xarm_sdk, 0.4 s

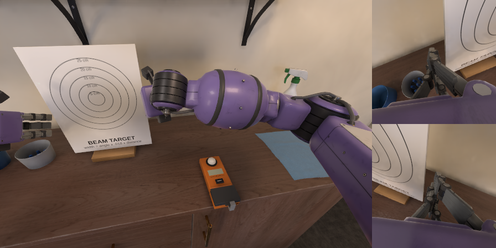R 703 9 1052, 81 19 -56, 23 -97 0, 0. L 703 369 1016, 80 -19 -56, -23 -97 0, 0. Camera 205 -16 1319, 80 -15 -58, -18 -98 0
right.set_servo_cartesian([702.8, 8.8, 1051.6, 179.8, -55.9, 13.3])
right.set_gripper_position(0)
left.set_servo_cartesian([702.9, 369.4, 1016.1, 179.9, -55.7, -13.1])
left.set_gripper_position(0)

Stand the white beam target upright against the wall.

right.set_servo_cartesian([725.3, 29.2, 1053.6, 179.9, -56.2, 13.3])
right.set_gripper_position(1)
left.set_servo_cartesian([725.5, 347.4, 1017.8, 179.8, -55.8, -12.9])
